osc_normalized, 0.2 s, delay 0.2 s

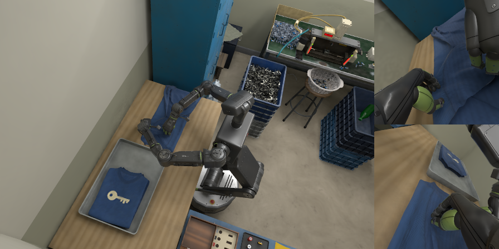R 440 45 829, 1 0 -100, 15 99 0, 0, tips 14 41 125, 21 52 126, 4 51 126, -13 47 122, -27 49 109. L 604 82 824, 0 1 -100, -40 92 0, 24, tips 15 -27 124, 21 -66 125, 4 -67 125, -13 -67 122, -28 -69 109. Base. Camera 50 928 2490, 16 -52 -84, -90 -42 9

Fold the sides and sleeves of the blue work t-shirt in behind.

[-0.003, -0.001, -0.004, 0.000, 0.000, 0.000, 1.00, -0.009, -0.049, 0.024, 0.003, 0.039, 0.018, 0.000, 0.036, 0.011, 0.000, 0.032, 0.000, -0.007, 0.020, 0.006, 0.011, 0.005, 0.000, 0.000, 0.000, 0.000, 0.51, 0.000, 0.000, 0.000, 0.000, 0.000, 0.000, 0.000, 0.000, 0.000, 0.000, 0.000, 0.000, 0.000, 0.000, 0.000, 0.000, 0.000, 0.000]
